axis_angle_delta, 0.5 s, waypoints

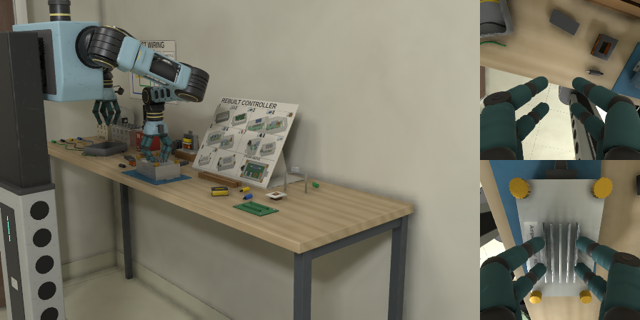R 378 -4 69, 0 0 -100, 99 -17 0, 35, tips 19 -25 130, 19 26 131, -19 26 131, -19 -25 131. L 360 298 172, 0 0 -100, 19 -98 0, 27, tips 18 22 131, 19 -22 131, -19 -22 131, -19 22 131. Base. Camera -717 -1578 461, 68 70 -21, 72 -69 -1

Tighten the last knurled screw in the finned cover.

right position: -1.3 0.4 0.0; rotation: 0.00 0.02 1.00 4.4; gripper: 2.0; thumb: 0.0 3.2 -1.4; index: 0.0 -4.6 -2.7; middle: 0.0 -4.5 -2.6; ring: 0.0 4.5 -2.7
left position: 0.0 0.0 0.0; index: 0.0 0.0 0.0; middle: 0.0 0.0 0.0; ring: 0.0 0.0 0.0
base: 0.0 0.0 0.0
